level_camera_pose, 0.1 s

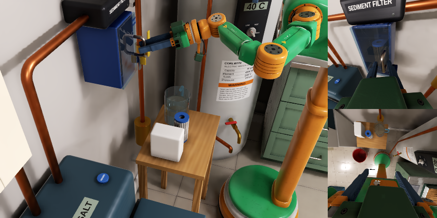R 315 381 1058, 0 100 0, 30 0 96, 80. L -56 472 856, -95 31 -1, -1 0 100, 28. Camera 1593, 1 64 77, 100 -1 0
R579595514500600500530500596080 L486618464405531499499500600028

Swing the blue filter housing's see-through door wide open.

L486618464405531499499500600000
